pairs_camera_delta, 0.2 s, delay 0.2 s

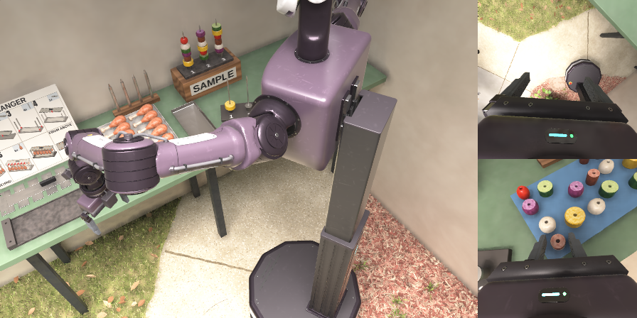R 275 -297 1822, 0 -8 100, 100 -10 -1, 44. L -363 157 1155, 7 65 76, 50 -68 54, 110. Base. Camera 1245, -7 -65 -76

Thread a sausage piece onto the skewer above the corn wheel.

R: position x=+2 y=+8 z=+8 rotation rx=-0.1 ry=+0.0 rz=+0.0 | L: position x=+0 y=+0 z=+0 | base forward=+0 left=+0 turn_left=+0.0
